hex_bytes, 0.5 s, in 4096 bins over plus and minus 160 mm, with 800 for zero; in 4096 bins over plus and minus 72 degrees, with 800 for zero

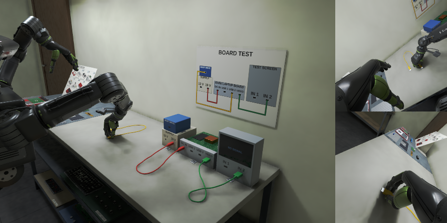R -298 507 1147, -4 100 -3, -69 -1 73, 10, tips 16 33 124, 27 58 125, 5 58 124, -9 40 60, -20 38 54. L -494 162 1143, 0 100 0, -75 0 -67, 96, tips 15 12 123, 21 -106 124, 4 -106 125, -13 -107 122, -28 -104 102. Base. Camera 521, 0 31 95, 100 0 0

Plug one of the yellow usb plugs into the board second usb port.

8BD6785B2811813672FFF8008008008008008008008008008008008008008008007FC800800800800800000800800800800800800800800800800800800800800800800800800
